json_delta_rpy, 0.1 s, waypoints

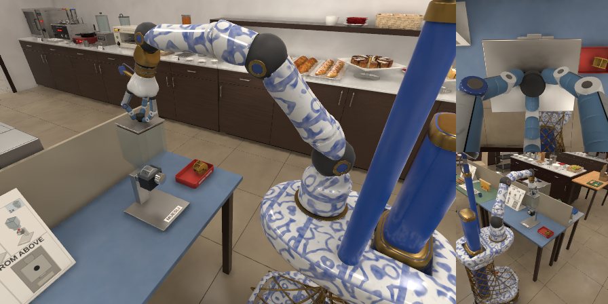R 630 196 423, 31 8 -95, -38 -90 -20, 25, tips 0 -19 146, 18 11 147, -18 11 146. Base. Camera -39 641 761, 49 -69 -54, -81 -58 0

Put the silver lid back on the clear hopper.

{"arm": {"position": {"x": 4.4, "y": 3.5, "z": -9.1}, "rotation": {"roll": -2.9, "pitch": 3.4, "yaw": -0.1}, "grip": 0.08, "thumb": {"thumb_x": -1.0, "thumb_y": 9.0, "thumb_z": -4.0}, "index": {"index_x": -13.0, "index_y": -7.9, "index_z": -7.0}, "middle": {"middle_x": 9.9, "middle_y": -4.1, "middle_z": -4.9}}, "base": {"forward": 0.2, "left": -0.7, "turn_left": 0.0}}
